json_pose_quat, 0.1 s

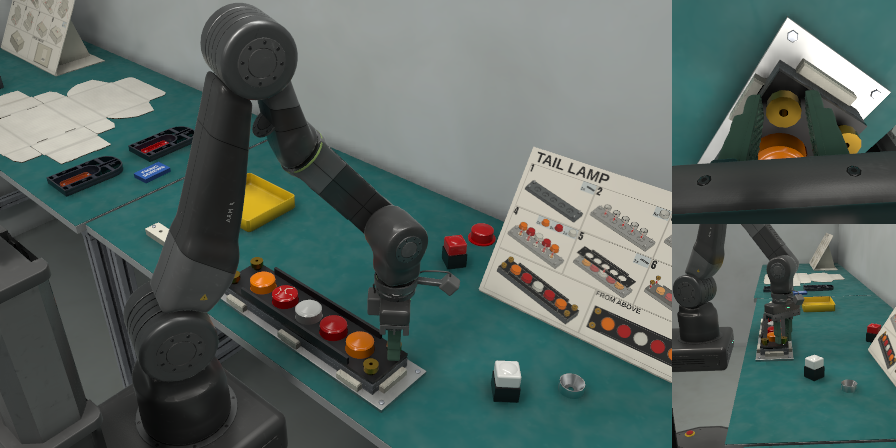R 368 -186 58, 0 0 -100, -79 -61 0, 32. Base. Camera -335 -735 902, 60 58 -55, 69 -73 -2
{"arm": {"position": [0.368, -0.186, 0.058], "rotation": [0.000, 0.898, -0.440, 0.001], "gripper": 0.032}, "base": [0.000, 0.000, 0.000]}

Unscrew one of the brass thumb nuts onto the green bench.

{"arm": {"position": [0.368, -0.185, 0.059], "rotation": [0.001, 0.765, -0.644, 0.001]}}
